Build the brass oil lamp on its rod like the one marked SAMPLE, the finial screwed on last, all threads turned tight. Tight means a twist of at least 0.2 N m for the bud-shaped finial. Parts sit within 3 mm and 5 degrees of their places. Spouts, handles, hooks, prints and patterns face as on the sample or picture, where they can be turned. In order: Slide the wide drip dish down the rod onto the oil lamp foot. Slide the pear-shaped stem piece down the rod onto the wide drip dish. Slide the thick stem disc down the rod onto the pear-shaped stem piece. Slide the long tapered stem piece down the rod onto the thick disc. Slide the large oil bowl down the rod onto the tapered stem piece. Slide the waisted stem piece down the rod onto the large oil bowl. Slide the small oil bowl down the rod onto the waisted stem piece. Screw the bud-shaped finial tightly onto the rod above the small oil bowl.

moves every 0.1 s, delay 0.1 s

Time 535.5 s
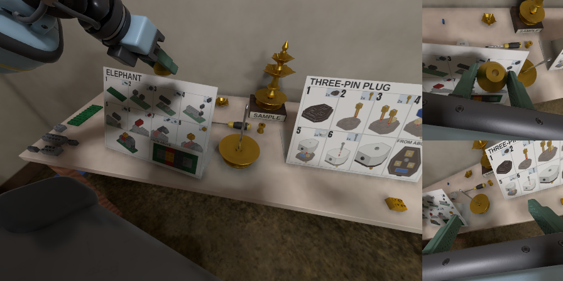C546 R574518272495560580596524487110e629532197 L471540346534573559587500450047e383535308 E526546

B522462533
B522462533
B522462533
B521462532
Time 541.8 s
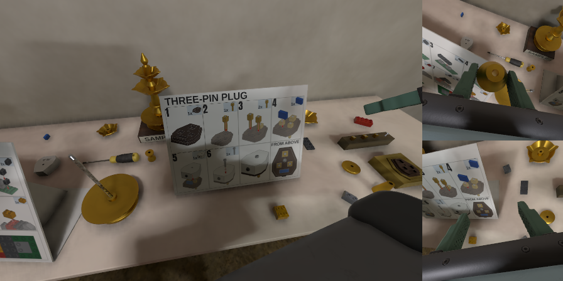C546 R590552319470577557593511535079e646541232 L395540290481573565596500528047e362536201 E480546

R535541502501505497500e495504469
R533542503500507497500e496504475
R532542504500509497500e496502483
R531544505500511497497e497500487
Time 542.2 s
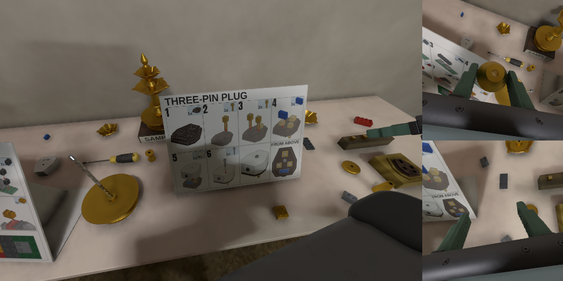C546 R605571320478577560596507527076e645543218 L395541290481573565596500528047e362535201 E480546

R529545506500513498500e498499495
R527546506500514498500
R525546507499515497500e502502507
R522543507499515497500e503506512
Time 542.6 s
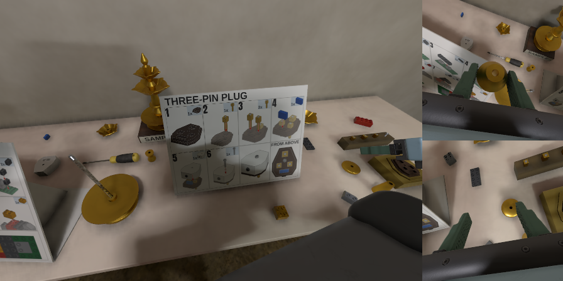C546 R618591323493578562600503507073e644543215 L395540290481573565596500528047e362535201 E480546

R517534506500512498500e502508512
R512524504500509499500e502506508
R506512502e501503505
Re500502502
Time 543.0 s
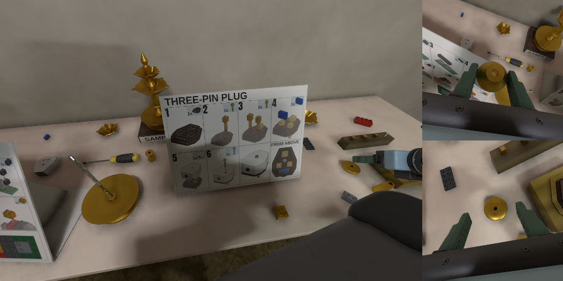C546 R625605326505578562600501490073e645546219 L395541290481573565596500528047e362536201 E480546

hold
hold
R500510505499501500500
R500521510
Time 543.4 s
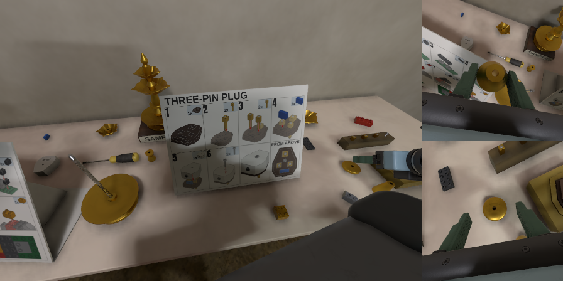C546 R625605326506579562599500490073e645546220 L395540290481573565596500528047e362535201 E480546

R501527513
R501530513
R501523508
R500513504
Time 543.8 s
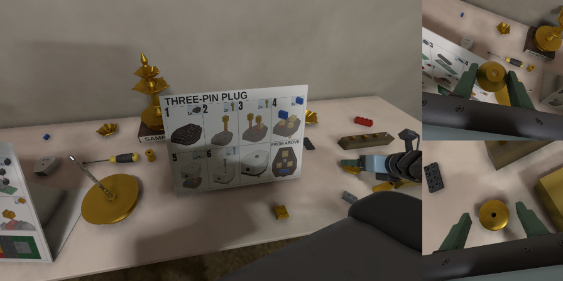C546 R625617331506579561599500489073e646548228 L395540290481573565596500528047e362535201 E480546

R500506501
hold
hold
R500499500500500500460
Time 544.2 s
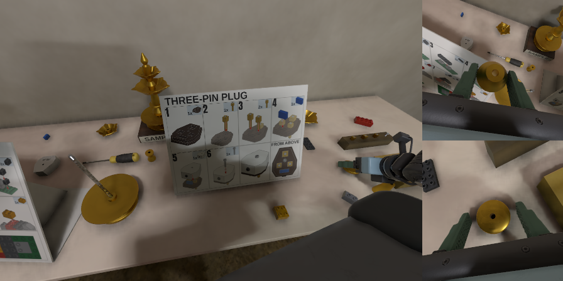C546 R625620332507579561599500489073e646549230 L395540290481573565596500528047e362535201 E480546

R500500500500500500460
R500500500500500500460
R500500500500500500460
R500500500500500500490
R500500500500500500490
R500500500500500500490
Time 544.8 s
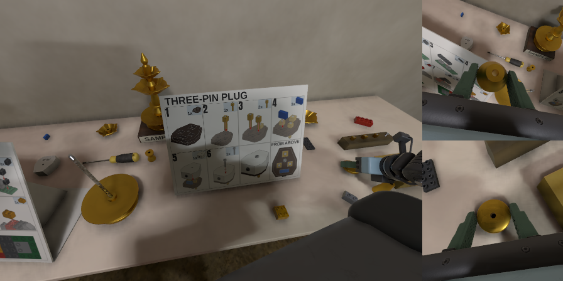C546 R625619332507579561599500489054e646549230 L395540290481573565596500528047e362535201 E480546

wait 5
R500490500 L510501502500501500500
R500478500e500497491 L522503505
R498464501500498500500e499497490 L535505508500502500500
R494455501500496500500 L544506510500503500500
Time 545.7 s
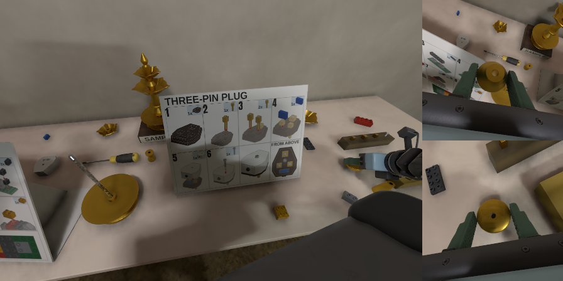C546 R625613332506579561599500490054e646548229 L401542292482573565596500527047e363535204 E480546

R484453501501491499500 L549509510
R474456502501486499500 L549511510501502500500
R466461502500484500500e501498506 L548513510e518494541
R460465501500483500500e501501511 L548516510500501500500e520494542
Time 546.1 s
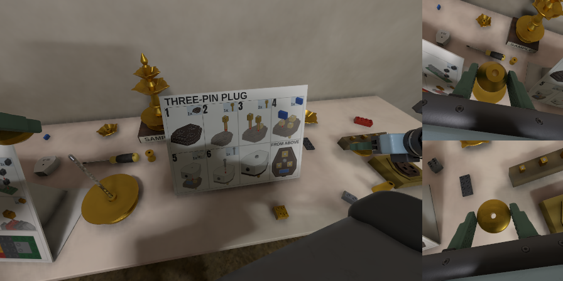C546 R616593333497579561600499506054e646545227 L422546297484573566597500523047e367533222 E480546

R457469500501483500500e501501514 L545519509500501500500e522498540
R454471499500482501500e501501519 L541523508500502500500
R454474498500482501500 L529519506
R453475498500483500500 L519514505
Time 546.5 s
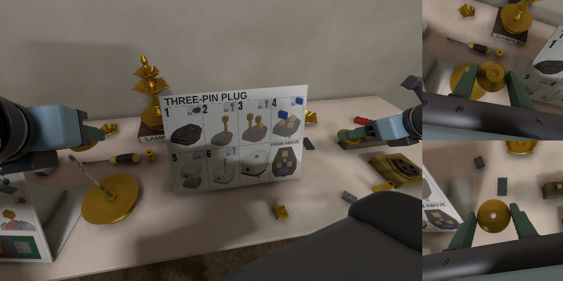C546 R597580332480579558595500532054e646545233 L441556301485573566598500521047e377532239 E480546

R452476498500483500500 L510507502
R451478498500483500500
R451479498501484500500 L500499499
R451480498501483501500
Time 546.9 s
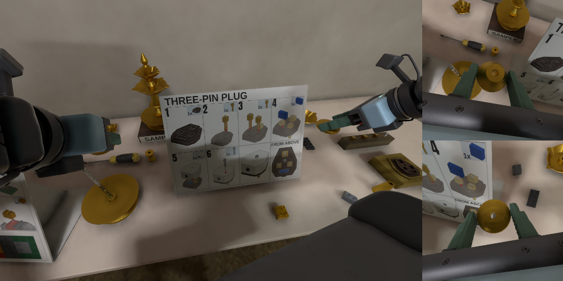C546 R575570331466579551583500556054e646544247 L445558302485573566598500521047e380533245 E480546

R451482498500483501500
R451483499500483500500
R450485501500483500500
R453488502500484501500
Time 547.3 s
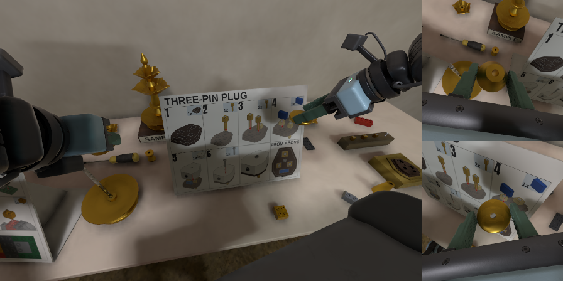C546 R553562331454579540566500575054e641542266 L445558302485573566598500521047e380533244 E480546

R463493502500488501500
R475496501500492500500e487495521 Le500500501
R487498500
hold
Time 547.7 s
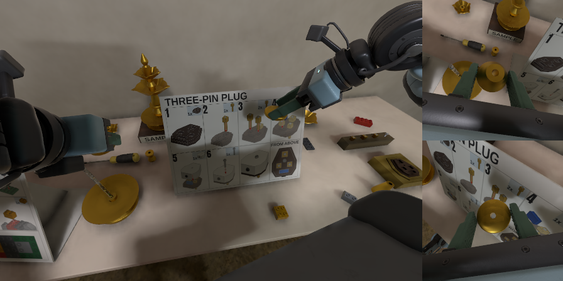C546 R538560332448579532552500585054e633542281 L445559302485573566598500521047e380534245 E480546

hold
hold
L489499499
L476500499
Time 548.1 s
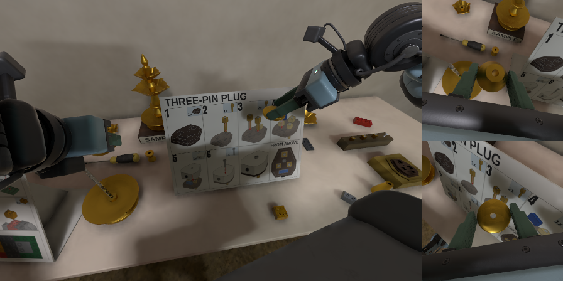C546 R538561332448579532553500585054e632541282 L444559302486573566598500521047e380535245 E480546

L465500498
L460501497501501500500
L469503497
L482505498
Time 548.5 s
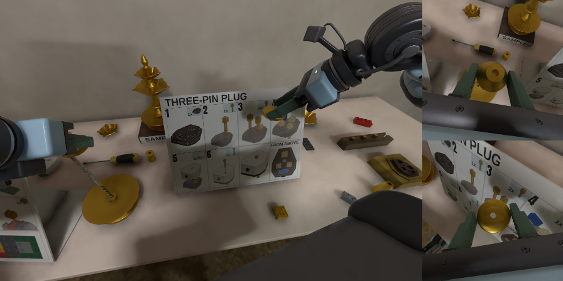C546 R538561332448579532553500585054e632541282 L429560301486573567598500521047e372538232 E480546

R501499500 L493506500e495501491
L499506500
L500505499
L500505499
